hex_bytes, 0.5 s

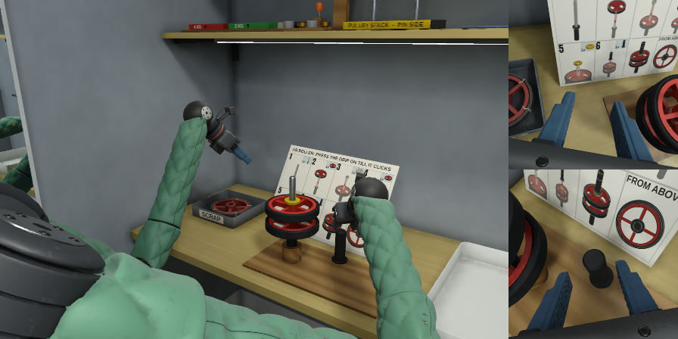R 252 533 1111, -9 71 70, 99 0 13, 50. L -39 391 1314, 62 72 31, 45 0 -89, 40. Base. Camera 680, 0 31 95, 100 2 0

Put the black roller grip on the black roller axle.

7E18058238187FF7F48C3800800800800800800A21800800800
